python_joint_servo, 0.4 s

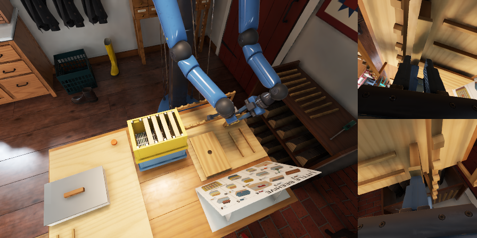R joints -17 26 54 32 -81 -76, 521 45 120, -14 50 -85, -99 0 17, 0. L joints -2 23 61 30 -94 -86, 528 89 133, -18 -50 -85, 98 0 -21, 26. Torso joints 829. Base. Camera 920 -437 921, -51 22 -83, 35 93 4
right.servo_j([-0.305, 0.448, 0.949, 0.558, -1.410, -1.319])
right.gripper.move(0.000)
left.servo_j([-0.032, 0.403, 1.062, 0.527, -1.644, -1.492])
left.gripper.move(0.026)
torso.move(0.829)
base.move(0.000, 0.000, 0.000)

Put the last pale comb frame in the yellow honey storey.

right.servo_j([-0.296, 0.512, 0.830, 0.570, -1.413, -1.330])
